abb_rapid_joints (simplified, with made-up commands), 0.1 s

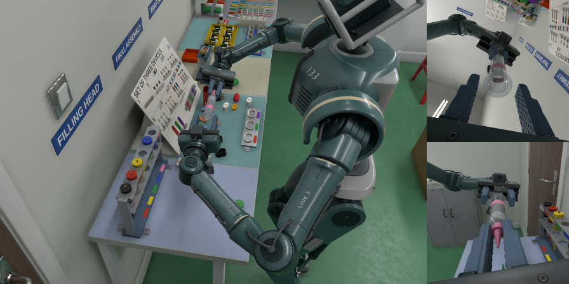R joints 49 59 -66 111 -19 41 -104, 400 -64 287, 0 100 -1, 99 0 15, 14. L joints 36 54 -49 110 148 -47 104, 401 67 286, -1 -100 1, 99 -1 -16, 46. Torso joints 451. Base. Camera 244 899 991, 12 -72 -69, -99 -16 0
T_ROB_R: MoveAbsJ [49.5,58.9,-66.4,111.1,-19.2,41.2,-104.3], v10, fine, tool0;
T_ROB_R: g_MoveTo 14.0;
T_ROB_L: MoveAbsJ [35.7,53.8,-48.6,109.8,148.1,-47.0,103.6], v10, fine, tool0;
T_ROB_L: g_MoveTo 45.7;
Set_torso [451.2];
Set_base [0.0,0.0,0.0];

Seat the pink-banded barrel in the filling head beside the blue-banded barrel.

T_ROB_R: MoveAbsJ [49.3,58.8,-66.4,111.0,-19.2,41.2,-104.5], v10, fine, tool0;
T_ROB_R: g_MoveTo 9.1;
T_ROB_L: MoveAbsJ [35.5,52.9,-48.4,109.7,147.1,-46.7,104.2], v50, fine, tool0;
T_ROB_L: g_MoveTo 26.8;
Set_torso [452.3];
Set_base [0.0,-0.2,0.0];
